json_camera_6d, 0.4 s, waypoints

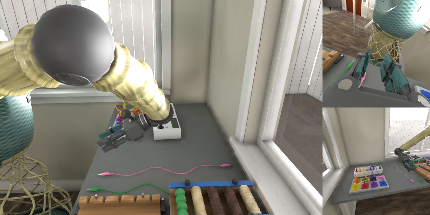R -202 123 798, -88 46 7, -14 -40 91, 36. Camera 574, -2 -91 -41
{"arm": {"position": [-0.202, 0.123, 0.798], "rotation": [-0.449, -0.790, -0.418, -0.136, -0.402, 0.906], "gripper": 0.036}}

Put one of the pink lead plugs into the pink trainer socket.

{"arm": {"position": [-0.199, 0.208, 0.813], "rotation": [-0.377, -0.834, -0.404, -0.080, -0.405, 0.911], "gripper": 0.036}}
